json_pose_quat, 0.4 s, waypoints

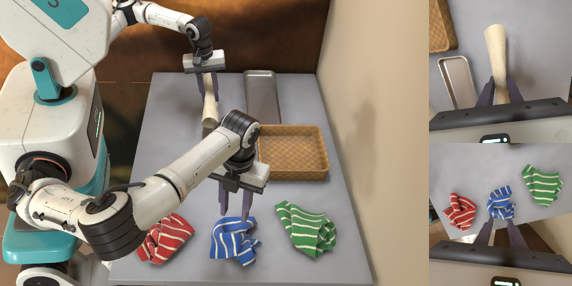R 467 -238 152, -1 0 -100, 87 -49 0, 40. L 462 299 83, 13 -2 -99, -99 8 -13, 30. Base. Camera 357 -829 938, 8 72 -68, 99 -10 0
{"right": {"position": [0.467, -0.238, 0.152], "rotation": [0.000, -0.862, -0.507, 0.003], "gripper": 0.040}, "left": {"position": [0.462, 0.299, 0.083], "rotation": [0.043, -0.674, 0.735, -0.051], "gripper": 0.030}, "base": [0.000, 0.000, 0.000]}

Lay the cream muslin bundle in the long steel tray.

{"left": {"position": [0.519, 0.379, 0.074], "rotation": [0.047, -0.664, 0.745, -0.050], "gripper": 0.028}}
